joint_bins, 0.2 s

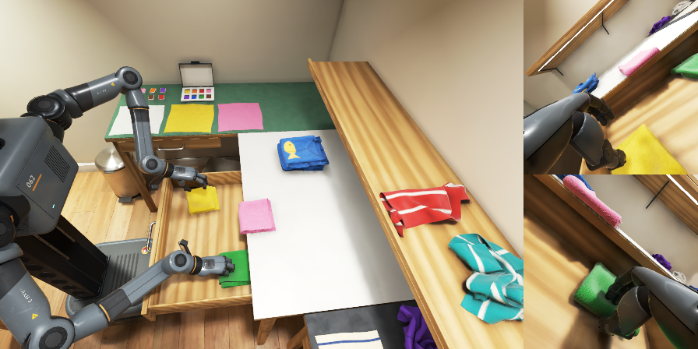R joints 22 49 -57 92 -9 -42 82, 609 -211 693, 25 0 -97, 97 -2 25, 31, tips 17 22 124, 26 70 125, 6 70 125, -13 40 67. L joints 76 64 -120 125 -6 -66 125, 518 127 801, 31 0 -95, -95 1 -31, 56, tips 17 -10 123, 27 -83 124, 6 -82 125, -13 -40 66. Torso joints 601. Base. Camera 656 -577 1721, 14 62 -77, 99 -15 5

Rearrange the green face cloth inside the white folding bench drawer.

128 126 129 125 125 130 129 61 128 131 128 128 125 128 128 125 128 128 128 128 128 128 128 128 128 128 128 149 128 128 128 128 128 128 128 128 128 128 128 128 128 128 128 128
